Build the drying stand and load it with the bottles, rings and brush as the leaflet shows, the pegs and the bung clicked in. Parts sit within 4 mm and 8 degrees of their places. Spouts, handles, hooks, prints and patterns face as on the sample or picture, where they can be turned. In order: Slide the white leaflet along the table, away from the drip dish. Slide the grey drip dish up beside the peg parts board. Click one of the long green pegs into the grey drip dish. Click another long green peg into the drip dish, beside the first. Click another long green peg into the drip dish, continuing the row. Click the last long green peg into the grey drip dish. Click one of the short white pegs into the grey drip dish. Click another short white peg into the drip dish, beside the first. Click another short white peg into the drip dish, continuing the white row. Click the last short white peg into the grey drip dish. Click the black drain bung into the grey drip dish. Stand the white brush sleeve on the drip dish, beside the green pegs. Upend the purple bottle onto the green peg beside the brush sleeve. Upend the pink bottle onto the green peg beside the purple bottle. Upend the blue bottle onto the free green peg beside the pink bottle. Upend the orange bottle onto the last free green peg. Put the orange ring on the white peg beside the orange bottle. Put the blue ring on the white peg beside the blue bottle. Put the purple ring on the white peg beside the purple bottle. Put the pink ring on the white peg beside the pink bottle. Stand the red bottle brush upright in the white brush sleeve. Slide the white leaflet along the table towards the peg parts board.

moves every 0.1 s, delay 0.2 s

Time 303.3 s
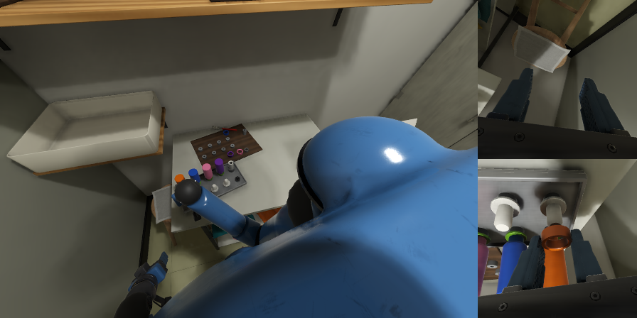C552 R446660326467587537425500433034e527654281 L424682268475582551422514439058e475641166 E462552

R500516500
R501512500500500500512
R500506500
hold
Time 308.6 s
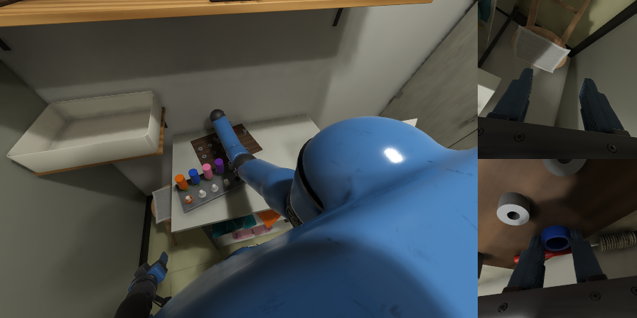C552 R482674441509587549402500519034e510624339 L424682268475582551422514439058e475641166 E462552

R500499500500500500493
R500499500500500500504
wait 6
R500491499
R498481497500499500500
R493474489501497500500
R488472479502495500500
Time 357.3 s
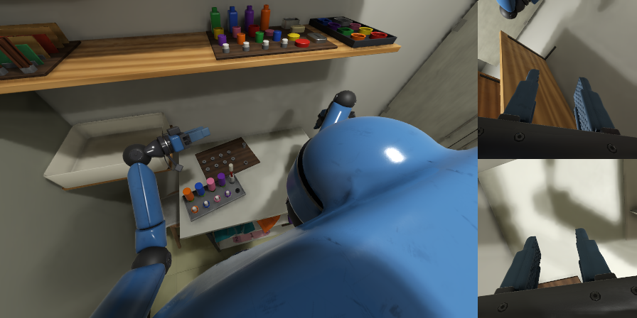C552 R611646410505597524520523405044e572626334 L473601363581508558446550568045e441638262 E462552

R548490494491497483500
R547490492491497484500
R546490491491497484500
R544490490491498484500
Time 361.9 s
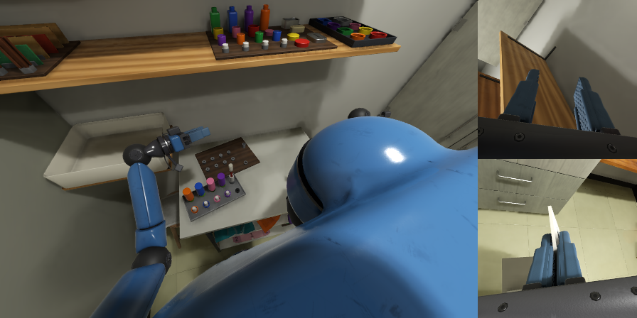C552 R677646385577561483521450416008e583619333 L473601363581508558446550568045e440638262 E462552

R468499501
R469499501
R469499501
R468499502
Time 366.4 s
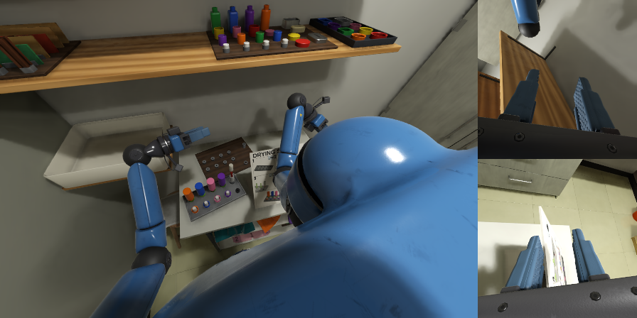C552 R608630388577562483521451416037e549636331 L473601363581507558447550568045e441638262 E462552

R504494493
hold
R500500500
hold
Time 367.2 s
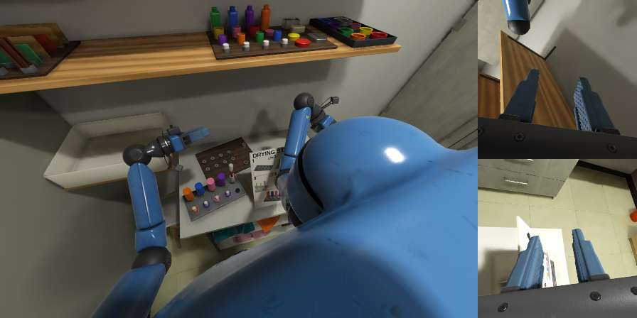C552 R612627382577562482521450416037e551637329 L473601363581508558446550568045e441638262 E462552

hold
hold
hold
hold
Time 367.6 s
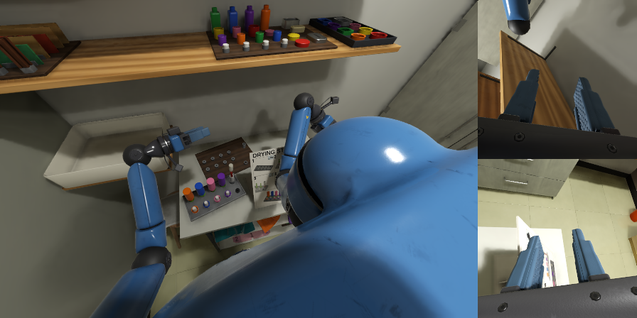C552 R612627382577562482521450416037e551637329 L473601363581508558446550568045e441638262 E462552

done
